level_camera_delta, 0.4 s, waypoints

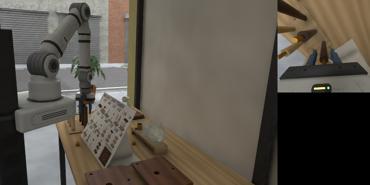R -321 447 1378, 0 100 -1, 99 0 -11, 46. Base. Camera 1293, 1 22 98, 100 -3 0

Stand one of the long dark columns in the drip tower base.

R501501500500499500472
